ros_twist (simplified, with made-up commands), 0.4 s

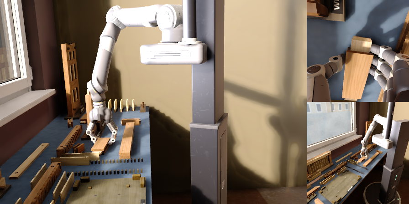R 432 70 25, -2 -1 -100, -90 -44 3, 53, tips 0 -38 176, 30 36 177, 0 39 178, -30 36 177. Base. Camera -411 1313 529, 40 -89 -21, -92 -40 -4

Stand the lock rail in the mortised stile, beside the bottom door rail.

twist: {linear: {x: 0.000, y: 0.000, z: 0.011}, angular: {x: 0.00, y: 0.00, z: 0.00}}
gripper: {position: 0.037}
thumb: {thumb_x: 0.000, thumb_y: 0.019, thumb_z: -0.005}
index: {index_x: 0.000, index_y: -0.017, index_z: -0.002}
middle: {middle_x: 0.000, middle_y: -0.018, middle_z: -0.003}
ring: {ring_x: 0.000, ring_y: -0.016, ring_z: -0.002}
cmd_vel: {linear: {x: 0.000, y: 0.000}, angular: {z: 0.000}}
